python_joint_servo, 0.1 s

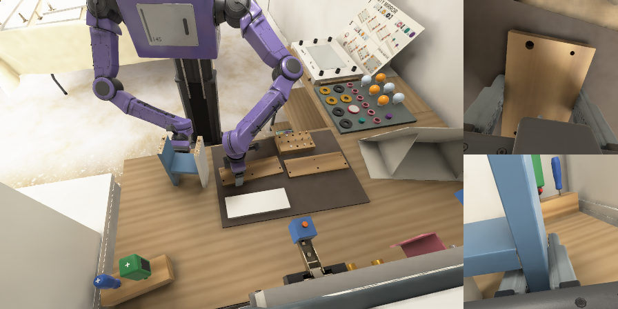R joints 41 11 87 79 -79 94 80, 553 26 85, 100 -1 -1, -1 -100 0, 20. L joints 48 47 115 87 33 98 114, 521 265 23, 0 0 -100, -95 -30 0, 79. Torso joints 835. Base. Camera 953 288 799, -56 -5 -83, -6 100 -2
right.servo_j([0.717, 0.189, 1.517, 1.383, -1.372, 1.645, 1.401])
right.gripper.move(0.020)
left.servo_j([0.836, 0.813, 2.012, 1.524, 0.569, 1.710, 1.986])
left.gripper.move(0.079)
torso.move(0.835)
base.move(0.000, 0.000, 0.000)

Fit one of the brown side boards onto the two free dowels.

right.servo_j([0.717, 0.186, 1.514, 1.375, -1.380, 1.646, 1.406])
right.gripper.move(0.000)
left.servo_j([0.846, 0.818, 2.012, 1.534, 0.569, 1.724, 1.984])
left.gripper.move(0.069)
